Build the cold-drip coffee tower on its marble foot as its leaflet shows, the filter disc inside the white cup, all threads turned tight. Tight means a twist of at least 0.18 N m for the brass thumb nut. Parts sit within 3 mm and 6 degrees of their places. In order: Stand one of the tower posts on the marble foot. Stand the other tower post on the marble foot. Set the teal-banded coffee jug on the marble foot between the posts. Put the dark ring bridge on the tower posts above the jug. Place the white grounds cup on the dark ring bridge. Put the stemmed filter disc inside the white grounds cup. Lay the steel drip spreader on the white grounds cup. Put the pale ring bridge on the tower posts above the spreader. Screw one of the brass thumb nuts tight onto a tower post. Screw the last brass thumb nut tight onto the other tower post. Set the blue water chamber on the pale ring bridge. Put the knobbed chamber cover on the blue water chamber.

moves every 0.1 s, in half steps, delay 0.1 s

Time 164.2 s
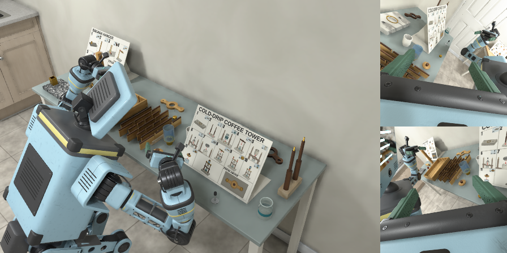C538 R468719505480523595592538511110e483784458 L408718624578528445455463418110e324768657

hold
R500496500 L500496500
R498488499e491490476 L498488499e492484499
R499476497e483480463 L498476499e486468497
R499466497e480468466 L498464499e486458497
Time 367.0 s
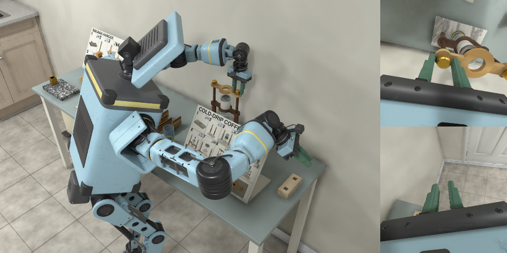C538 R600715473573564474466500406019e512682427 L554731617499600501415498553033e480686634

L500500500500398500500
L500500500500400500500
L500500500502400500500
L500500500502398500500
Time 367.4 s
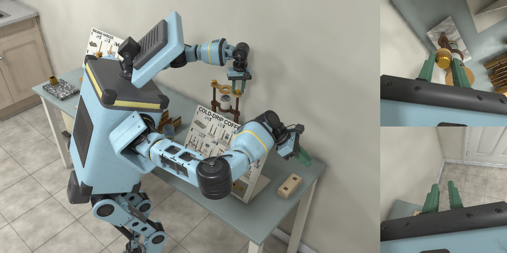C538 R600714473573564474466500406019e512682427 L554731617498600501402499479033e480686634

L500500500500398500500
L500500500500398498500
L500500500502398498500
L500500500502398500500
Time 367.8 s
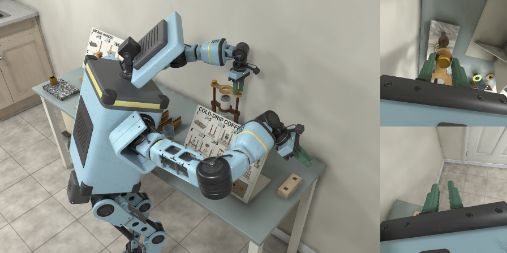C538 R600714473573564474466500406019e512682427 L554731617499600502445501417033e479686635

L500500500500406500500
L500500500500442500500
L500500500500480500500
hold
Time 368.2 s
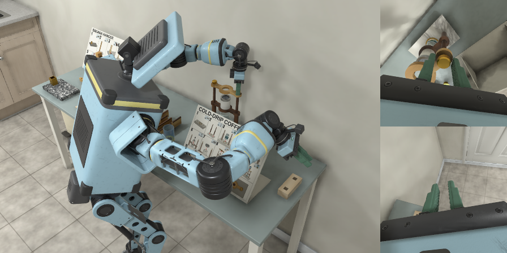C538 R600714473573564474466500406019e512682427 L554731617499600501487501401033e479686634

L500500500500500500500
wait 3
L500502500500500500487
L500502500500496500500
L500500500500502500500
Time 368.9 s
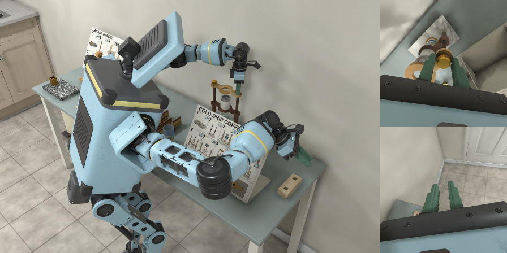C538 R600714473573564474466500406019e512682427 L554731617499600501488501401025e479686634

L500500500500538500500
L500500500500578500500
L500500500500598500493
L500500500498602500504
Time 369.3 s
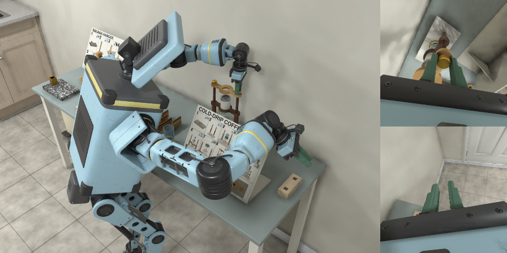C538 R600714473573564474466500406019e512682427 L554731617499600502443501418025e479686635

L500500500498600502500
L500500500500600502500
L498500500500602500500
L498500500498602500500
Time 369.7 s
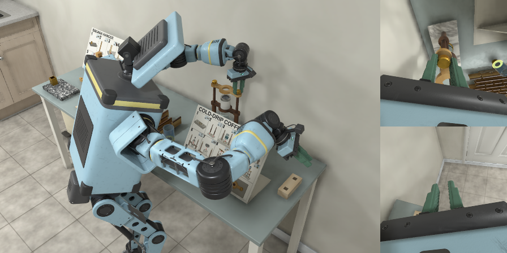C538 R600715473573564474466500406019e512682427 L554731617499600502402500481025e479686635

L500500500498602502500
L500500500500602502500
L500500500500602502500
L498498500500600502500
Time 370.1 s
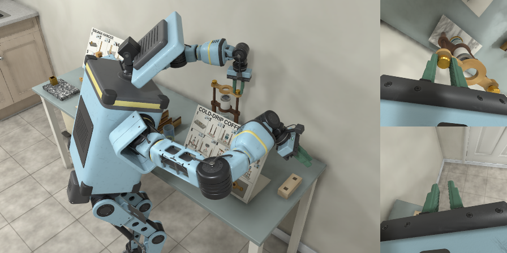C538 R600714473573564474466500406019e512682427 L554731617499600501416499555025e479686635

L498498500500600500500
L500498500500602500500
L500498500500602500500
L500498500500596500510
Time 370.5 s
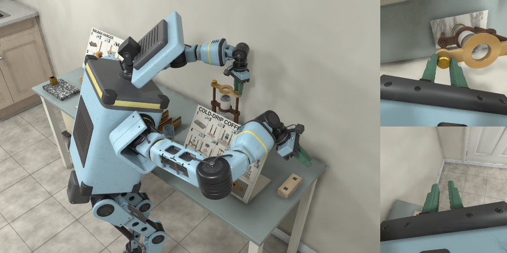C538 R600714473573564474466500406019e512682427 L554731617499600502478498598025e479686635

L500498500500562502508
L500500500500520502500
L500502500500464500500
L500502500500420500500
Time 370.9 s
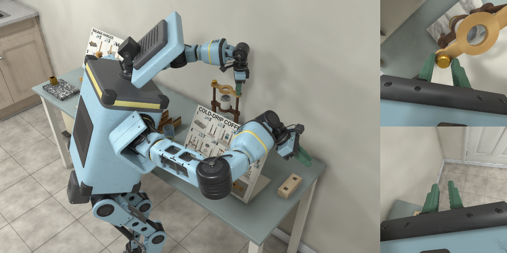C538 R600715473573564474466500406019e512682427 L554731617499600502493498600033e479686634

L500500500500402500500
L498500498502398500500
L498500500502398500500
L500500500500398498500
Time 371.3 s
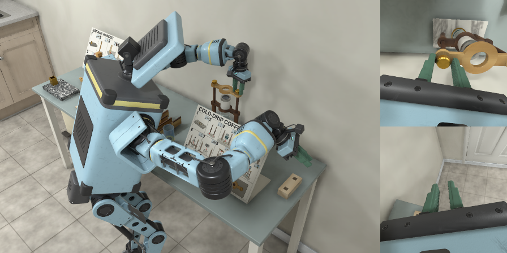C538 R600715473573564474466500406019e512682427 L553731617498600502427498568033e480686634

L502500500500398498500
L500500500500398500500
L500500500500398500500
L500500500502398500500
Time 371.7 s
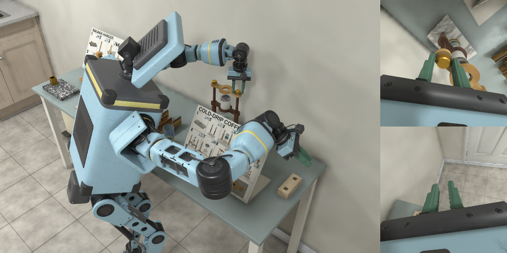C538 R600715473573564474466500406019e512682427 L554731617499600501400499498033e479686635

L500500500502400500500
L500500500500400500500
L500500500500398498500
L500500500502396500500
